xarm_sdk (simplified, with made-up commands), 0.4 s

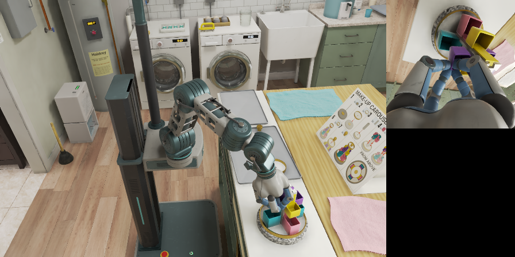R 400 -477 153, 29 -4 -96, 93 -22 29, 5, tips 0 -12 156, 14 0 157, 0 12 157, -8 0 156. Base. Camera 147 -1126 961, -1 81 -59, 100 -3 -5
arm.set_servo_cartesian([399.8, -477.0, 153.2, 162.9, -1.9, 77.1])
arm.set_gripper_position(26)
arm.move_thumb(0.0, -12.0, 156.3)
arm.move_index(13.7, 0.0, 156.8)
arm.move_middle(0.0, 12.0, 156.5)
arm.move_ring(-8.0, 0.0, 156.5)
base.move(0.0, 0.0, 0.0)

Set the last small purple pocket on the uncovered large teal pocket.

arm.set_servo_cartesian([410.2, -486.2, 138.1, 162.5, -2.0, 90.2])
arm.set_gripper_position(0)
arm.move_thumb(0.0, -3.0, 151.3)
arm.move_index(-3.2, 1.0, 146.8)
arm.move_middle(0.0, -3.9, 147.6)
arm.move_ring(8.0, 0.0, 146.5)
